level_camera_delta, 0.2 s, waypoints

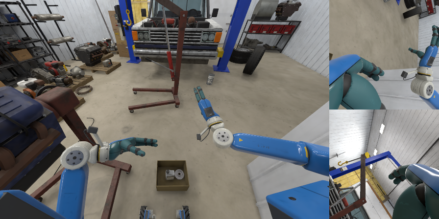R 188 360 462, 7 34 94, -38 -86 34, 96, tips 15 -27 114, 21 121 115, 4 122 116. L -58 371 205, 97 -12 -23, -25 -64 -72, 96, tips 15 12 123, 21 -106 124, 4 -106 125. Base. Head 0 42. Camera 1522, 0 67 74, 100 0 0

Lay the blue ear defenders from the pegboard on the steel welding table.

R516509496492506525500t500500500i500500500m500501499 L500500500 B500500500
